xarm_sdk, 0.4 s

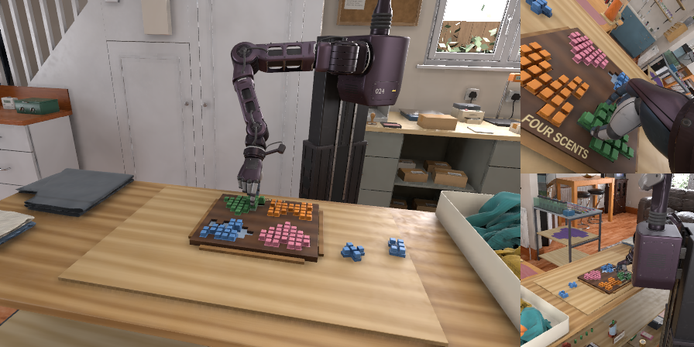R 176 -507 51, 0 1 -100, 81 -58 0, 30, tips 14 9 105, 13 65 105, 6 38 52, -8 36 47, -18 35 43. Base. Camera 913 -838 444, -84 40 -36, 41 91 3
arm.set_servo_cartesian([175.6, -507.2, 51.2, -179.8, -0.7, 54.4])
arm.set_gripper_position(321)
arm.move_thumb(13.7, 8.8, 104.8)
arm.move_index(12.8, 65.5, 105.4)
arm.move_middle(5.6, 38.2, 52.3)
arm.move_ring(-8.2, 35.7, 47.1)
arm.move_little(-18.3, 34.6, 42.5)
base.move(0.0, 0.0, 0.0)

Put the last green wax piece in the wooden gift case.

arm.set_servo_cartesian([175.1, -507.2, 40.5, -179.8, -0.7, 54.3])
arm.set_gripper_position(162)
arm.move_thumb(14.6, 21.8, 103.7)
arm.move_index(13.9, 52.9, 103.4)
arm.move_middle(5.6, 38.2, 52.2)
arm.move_ring(-8.3, 34.9, 47.6)
arm.move_little(-18.0, 34.7, 42.5)
base.move(-0.1, -0.2, 0.0)
